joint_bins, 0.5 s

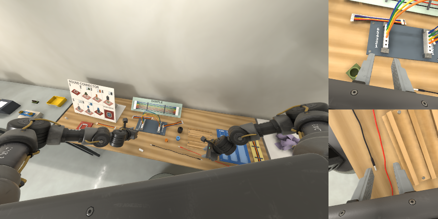R joints 57 57 -121 120 -25 -38 69, 284 -301 79, 11 18 -98, 86 -51 0, 38. L joints 62 34 -120 105 0 -51 96, 499 146 115, 59 -26 -77, -41 -91 -1, 33. Torso joints 923. Base. Camera 123 -10 830, 59 -8 -80, -14 -99 0

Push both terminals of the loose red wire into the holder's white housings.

107 116 131 99 150 134 120 36 128 128 128 128 128 128 128 76 128 128 128 128
